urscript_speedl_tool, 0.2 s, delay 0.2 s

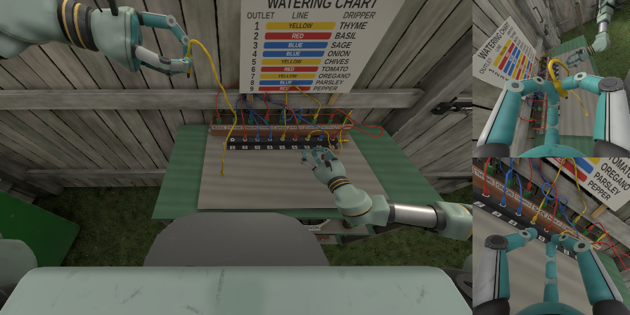R 299 472 381, -10 22 97, 100 0 10, 17, tips 0 -34 146, 8 4 147, -6 3 146. L -90 133 348, 91 35 21, 24 -4 -97, 7, tips 0 25 131, 5 1 132, -5 1 132. Base. Head 0 53. Camera 632, 0 80 60, 100 0 0

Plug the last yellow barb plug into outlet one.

speedl(in_tool([0.000, 0.000, 0.000, 0.00, 0.00, 0.00]), a=5) # right
rq_move(226) # right
set_thumb([0.000, 0.000, 0.000]) # right
set_index([0.000, 0.000, 0.000]) # right
set_middle([0.000, 0.000, 0.000]) # right
speedl(in_tool([0.000, 0.000, 0.000, 0.00, 0.00, 0.00]), a=5) # left
rq_move(225) # left
set_thumb([0.000, 0.000, 0.000]) # left
set_index([0.000, 0.000, 0.000]) # left
set_middle([0.000, 0.000, 0.000]) # left
set_base([0.000, 0.000, 0.00])
set_head([0.00, 0.00])
